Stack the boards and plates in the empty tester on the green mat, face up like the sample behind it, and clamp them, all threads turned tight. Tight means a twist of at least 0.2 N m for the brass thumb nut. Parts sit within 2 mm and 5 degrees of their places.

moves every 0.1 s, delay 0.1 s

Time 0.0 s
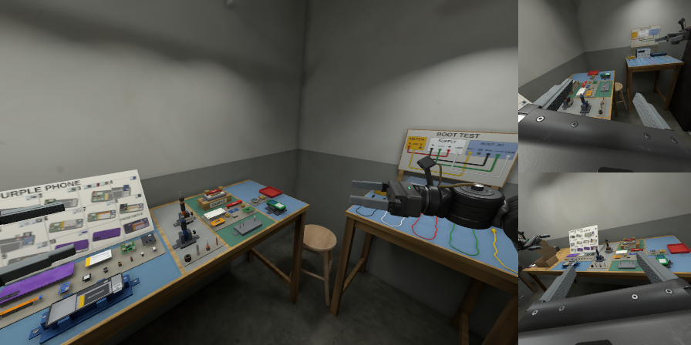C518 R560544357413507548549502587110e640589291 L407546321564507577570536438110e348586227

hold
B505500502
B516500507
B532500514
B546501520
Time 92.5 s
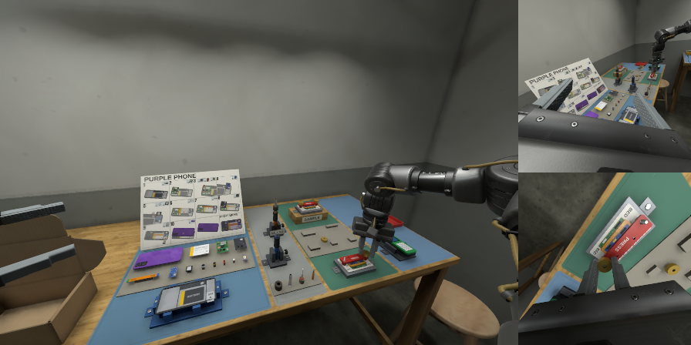C518 R593613373500600500411500546024e618526320 L407546321564507577570536438110e348586227

hold
hold
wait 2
R500499500500477500510
R500499500500455500508
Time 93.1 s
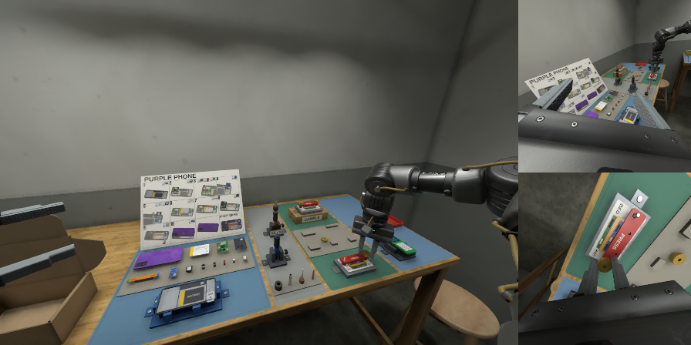C518 R593613374500600500415500553024e619527320 L407546321564507577570536438110e348586227

R500499500500441500500
R500499500500439500500
R500500499500439500500
R500500500500439500500
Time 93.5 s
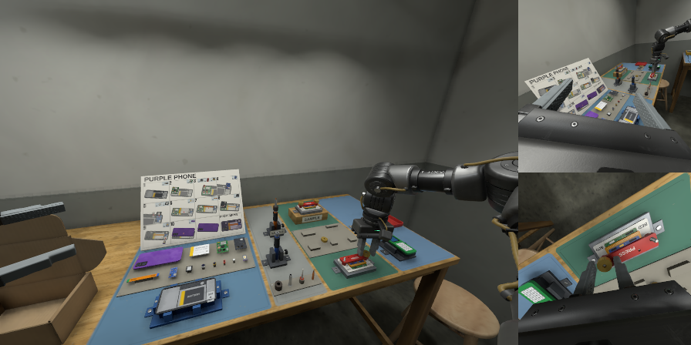C518 R593613374500600500400500491032e617524320 L407546321564507577570536438110e348586227

R500500500500439500500
R500500500500438500500
R500500499500439500500
R500500499500439500500
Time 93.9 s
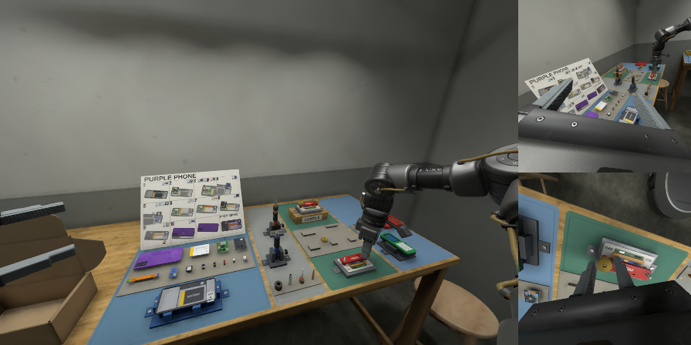C518 R593613374500600500438500422032e615520320 L407546321564507577570536438110e348586227

R500500500501439500500
R500500500501439500500
R500499500500440500500
R500499500500439500500
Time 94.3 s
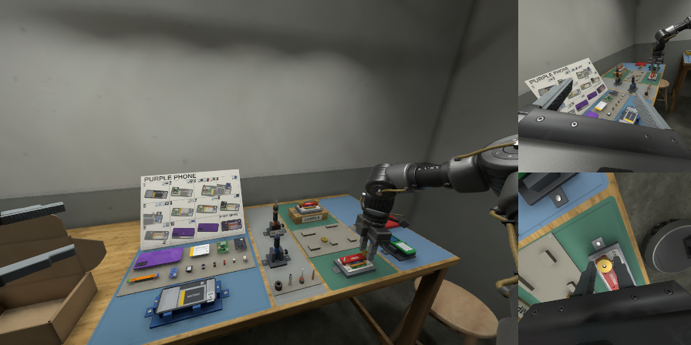C518 R593613374500600500513500401032e613516320 L407546321564507577570536438110e348586227

R500500500500439500500
R500500500500439500500
R501500500500439500500
R500500500500439500500
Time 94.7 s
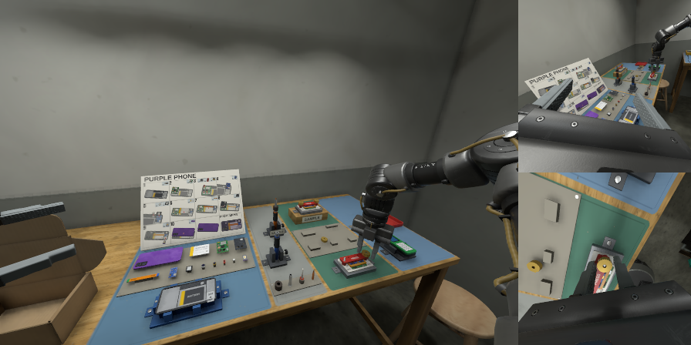C518 R593613374500600500580500440032e609512320 L407546321564507577570536438110e348586227

R500500500501439500500
R500500499500439500500
R500500499500439500500
R500500500500439500500e493495500
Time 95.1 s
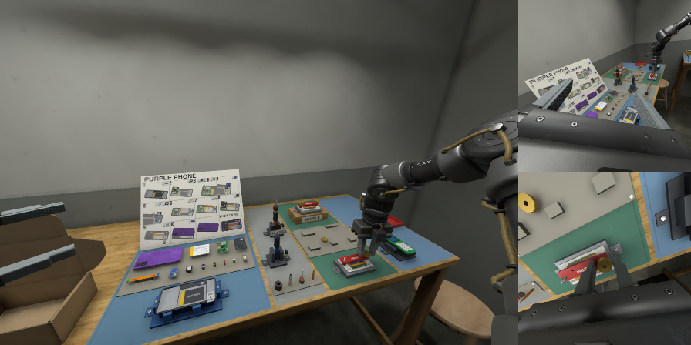C518 R593613373500600500599500516032e604508320 L407546321564507577570536438110e348586227

R500500500500440500500e498499500
R500500500500439500500e502501499
R500499500500439500500
R500500500500439500500e501500500
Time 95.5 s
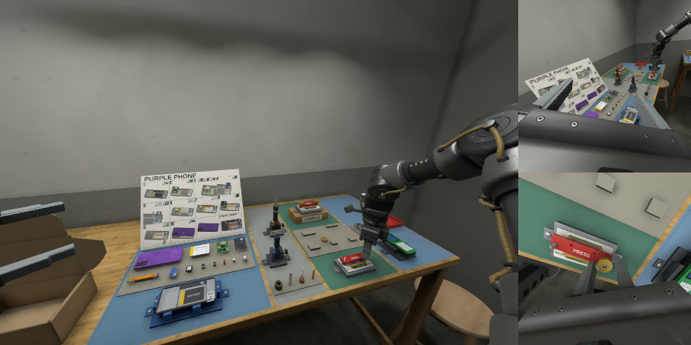C518 R593613373500600500557500582032e602507320 L407546321564507577570536438110e348585227

R500500500500440500500
R500500500500447501481
R501500500500484500500
R500500500500527500500
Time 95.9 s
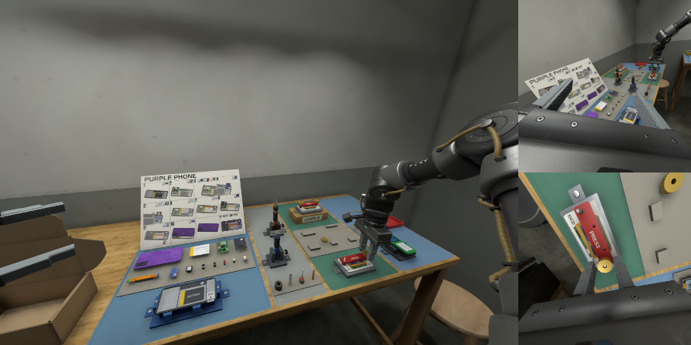C518 R593613373500600500483500599031e601506320 L407546321564507577570536438110e348586227

R500500500500555500500
R500500500500562500500
R500500500500563500500
R500500500500563500500
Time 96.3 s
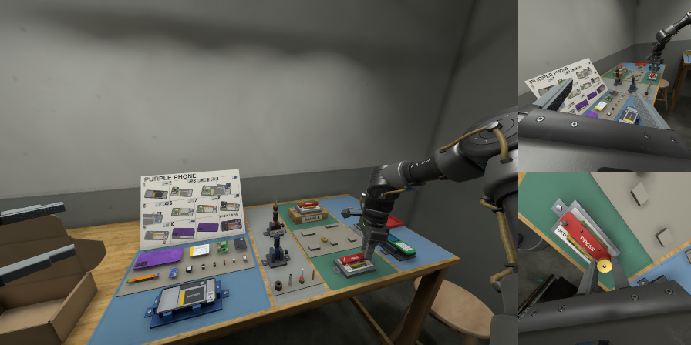C518 R593613374500600500534500594024e604508320 L407546321564507577570536438110e348586227

R500500500500563500500e515514499
R500500500500563500500
R500500500500563500500
R500500500500563500500
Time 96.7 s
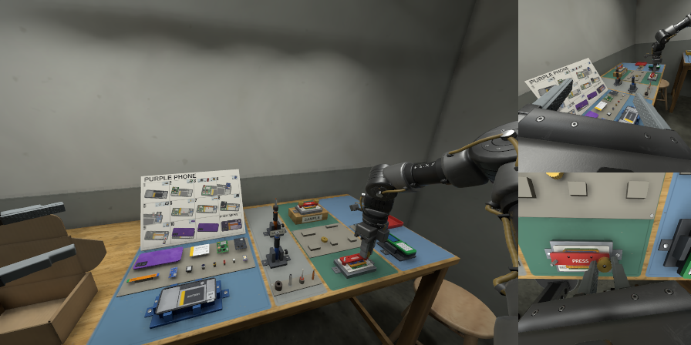C518 R593613373500600500592500539024e609513320 L407546321564507577570536438110e348586227

R500500500500563500500
R500500500500563500500
R500500500500563500500
R500499500500562500500
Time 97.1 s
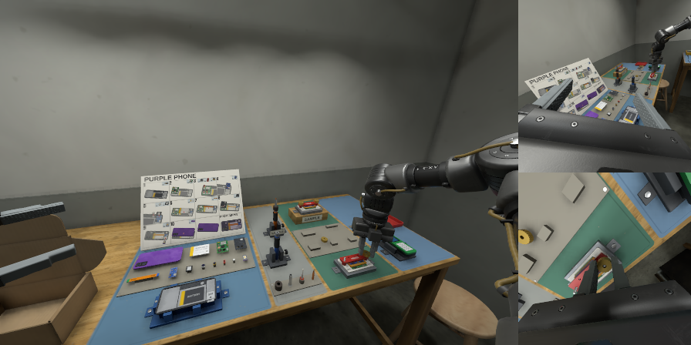C518 R593613373500600500591500459024e613517320 L407546321564507577570536438110e348586227

R500499500500555500500
R500499500500548500500
R500499500500544500500
R500499500500542500500
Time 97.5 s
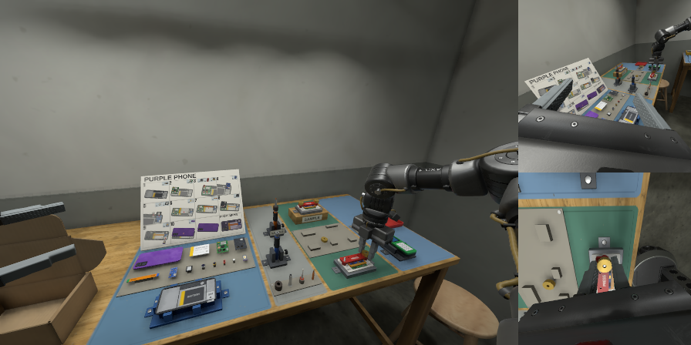C518 R593613373500600500539500408024e615520320 L407546321564507577570536438110e348586227

R500499500500536500500
R500499500500530500500
R500499500500527500500
R500499500500527500500
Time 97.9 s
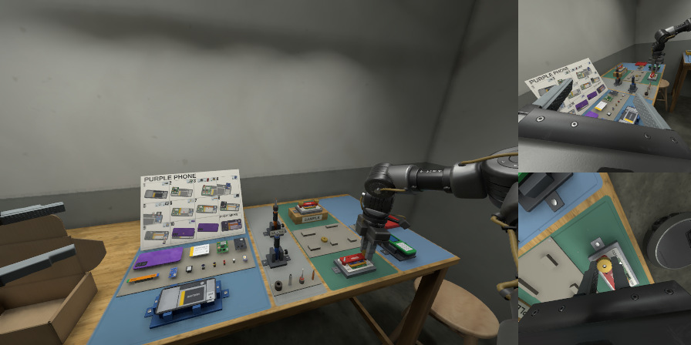C518 R593613373500600500491500400024e616522320 L407546321564507577570536438110e348586227

R500499500500527500500
R500499500500526500500
R500499500500520500500
R500499500500514500500
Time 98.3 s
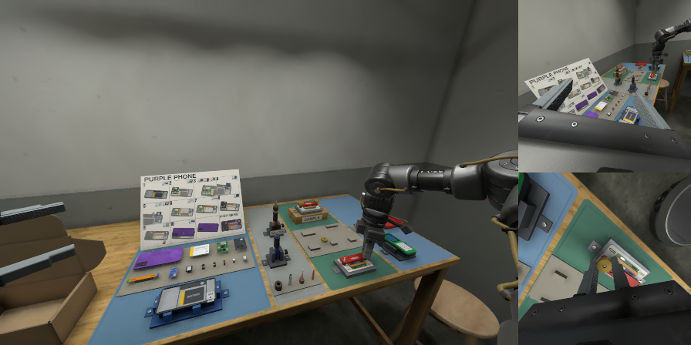C518 R593613374500600500458500409024e617524320 L407546321564507577570536438110e348586227

R500500500500495500500
hold
hold
hold
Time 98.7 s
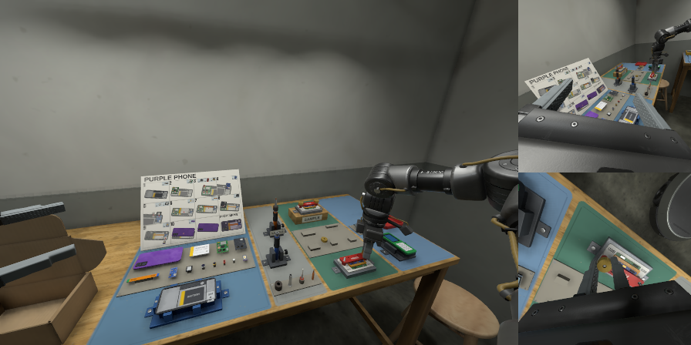C518 R593613374500600500455500411024e617524320 L407546321564507577570536438110e348586227

hold
R500500500500508500500
R500500500500517500500
R500500500500521500500
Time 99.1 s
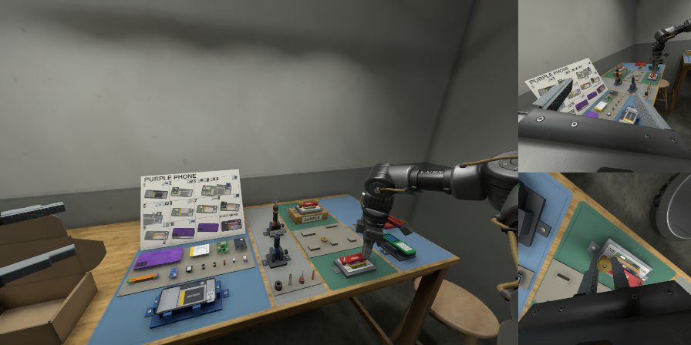C518 R593613374500600500451500413024e617524320 L407546321564507577570536438110e348586227

R500500500500519500500
R500500500500512500500
hold
hold
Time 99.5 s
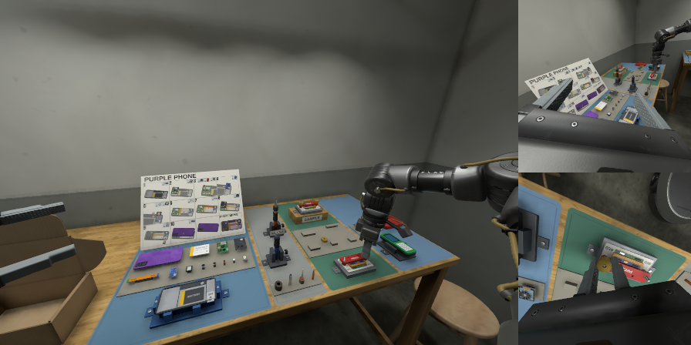C518 R593613374500600500435500424024e618524320 L407546321564507577570536438110e348586227

hold
R500500499500502500511
hold
hold
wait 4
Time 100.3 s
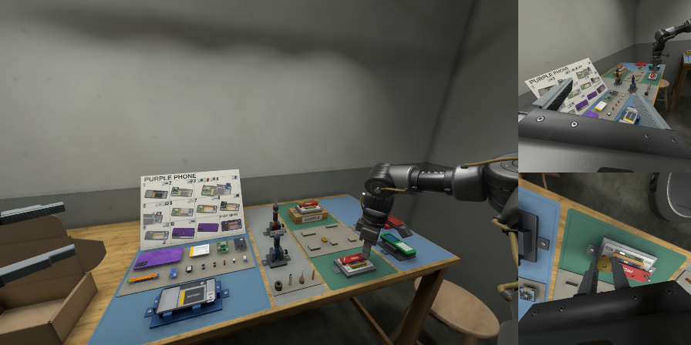C518 R593613374500600500434500425024e618524320 L407546321564507577570536438110e348586227

hold
R500499501500500500500
hold
hold
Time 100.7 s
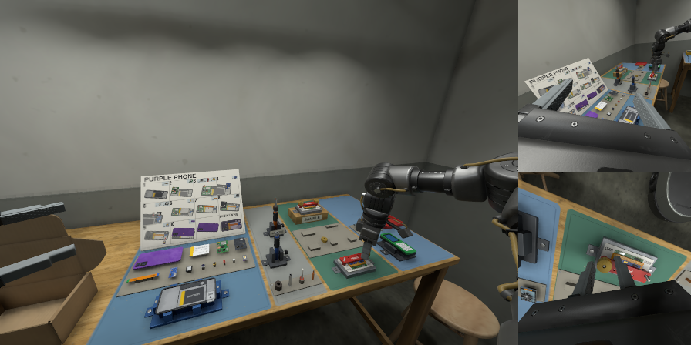C518 R593613374500600500434500425035e618525320 L407546321564507577570536438110e348586227

hold
R499490500501497500500
R497481503502492499500e496485495
R492483509507478497500e493481495
R487493516512463495500
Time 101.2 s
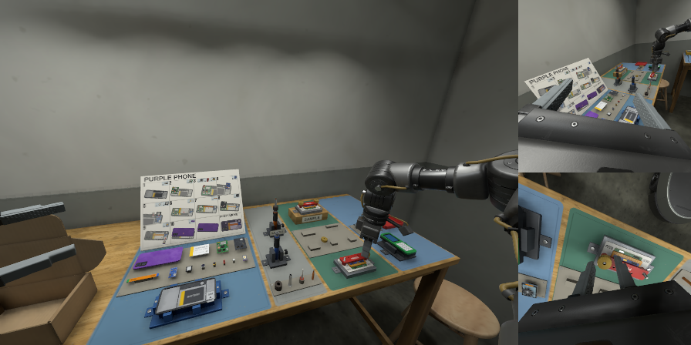C518 R593610374500600501437501422035e617522319 L407546321564507577570536438110e347586227

R484502520516452493500
R483504522517450493500
R482505521517449494500
R481504520517450493500
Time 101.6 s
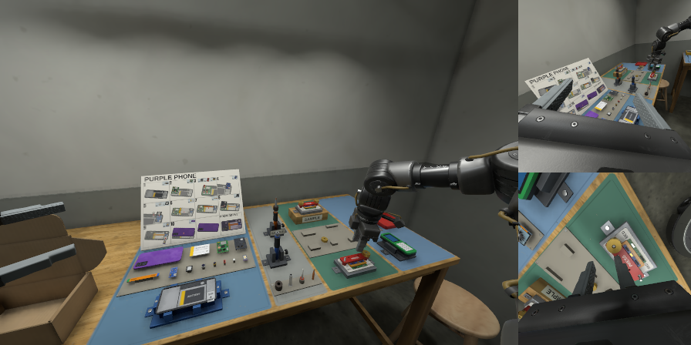C518 R587609381502598520488520403035e616519318 L407546321564507577570535438110e348586227

R481504520517450490500
R481503521518451486500e508511499
R482504521519453481500e503510503
R482504521521455478500
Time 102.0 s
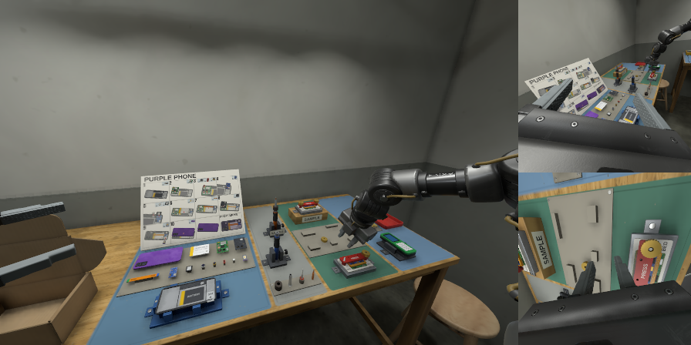C518 R580610389494592540552537423035e619521317 L407546321564507577570536438110e348586227

R482503521522457475500
R481502520522458475500
R481502519521459475500
R483502518520461476500
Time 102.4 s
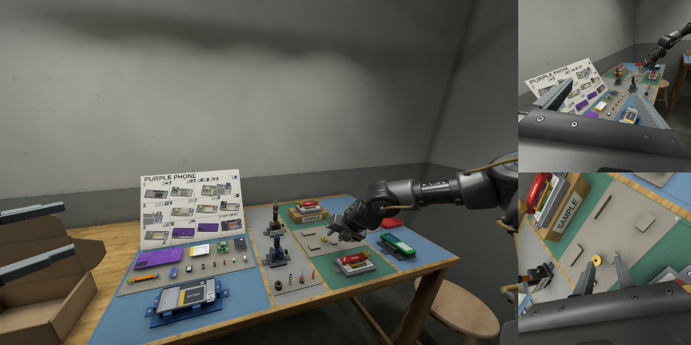C518 R573611397492580560593528476035e618524319 L407546321564507577570536438110e348585227

R486502514517468481500
R490501510512477486500
R495500505507488493500
R498499502503495497500
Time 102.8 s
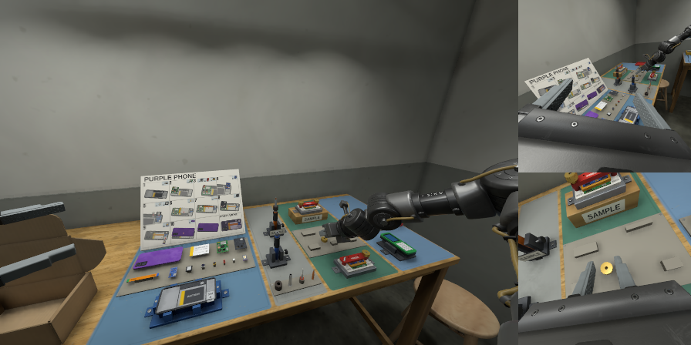C518 R567612402483568571598502522035e619528320 L407546321564507577570536438110e348585227

R499500500
hold
hold
hold
R500505500
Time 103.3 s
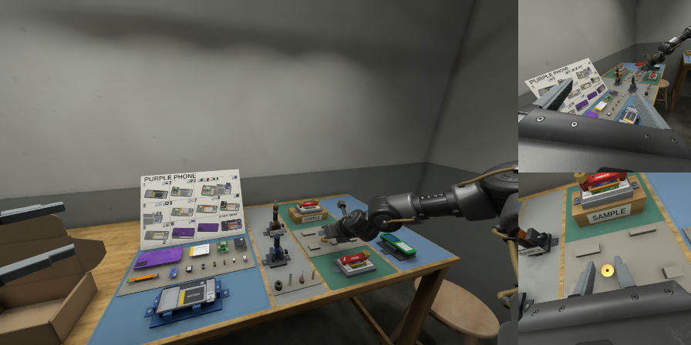C518 R567612403481567572597499526035e620528320 L407546321564507577570536438110e348586227

R501510500500500501500
R501514500
R500513500
R500512500
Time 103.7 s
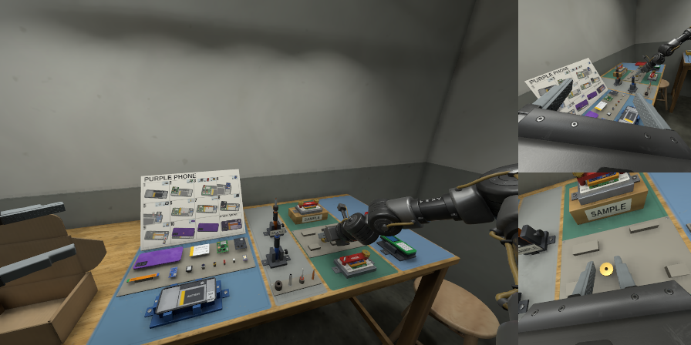C518 R567616403481567572597500526035e620530321 L407546321564507577570536438110e348586227

R500510500
R500507499
hold
hold
